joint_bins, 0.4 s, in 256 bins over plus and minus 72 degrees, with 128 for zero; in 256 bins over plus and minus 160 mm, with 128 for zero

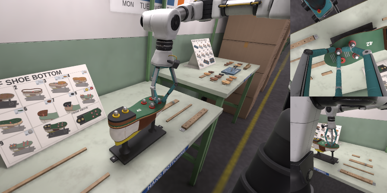R joints 89 31 -100 104 -94 80 -129, 435 -31 190, 0 0 -100, 92 39 0, 23, tips 0 -18 200, 15 9 200, -16 9 200. Torso joints 454. Base. Camera 242 495 482, 39 -80 -45, -89 -46 5

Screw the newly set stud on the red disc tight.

130 127 126 128 128 127 88 17 128 133 128 124 126 128 132 126 128 129 128 128 128
